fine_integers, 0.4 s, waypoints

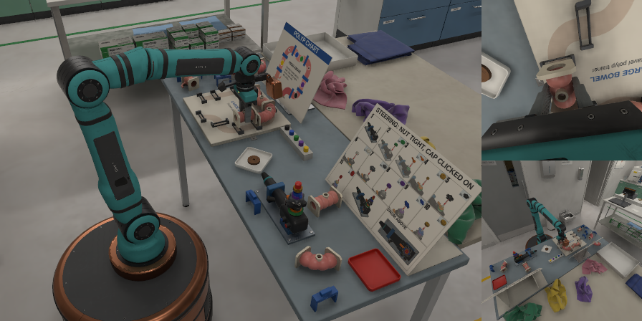R 533 -76 920, 0 1 -100, 33 94 1, 38. Base. Camera -420 -1108 1848, 52 58 -63, 74 -67 0
53301,-7611,91996,5279,30968,83,3818,0,0,0

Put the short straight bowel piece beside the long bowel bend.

53973,-8003,90829,5403,30881,10,2815,-1,3,-1
